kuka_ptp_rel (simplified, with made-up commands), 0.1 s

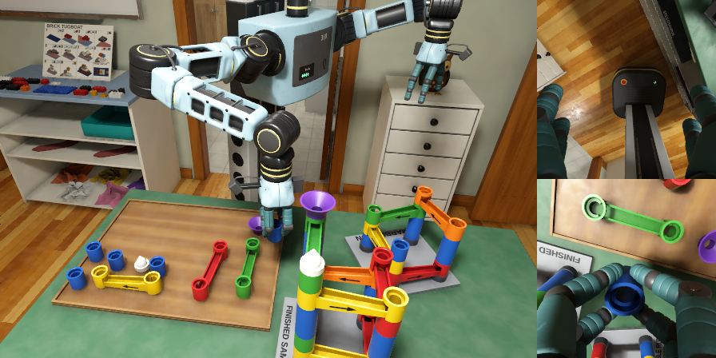R joints 50 102 -60 112 -87 79 54, 355 -475 149, 0 -1 -100, -75 66 0, 4, tips 20 -9 129, 19 11 130, -19 7 129, -19 -10 130. L joints 111 36 -91 105 -71 97 -20, 423 102 305, 0 0 -100, 0 -100 0, 112, tips 19 66 131, 19 -66 131, -19 -66 131, -19 66 131. Torso joints 690. Base. Camera 714 -937 661, -53 65 -55, 77 64 1

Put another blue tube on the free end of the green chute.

R: PTP_REL {A1 0.64, A2 -4.19, A3 1.67, A4 0.14, A5 -1.55, A6 3.11, A7 3.56}
R: GRIP(0.0)
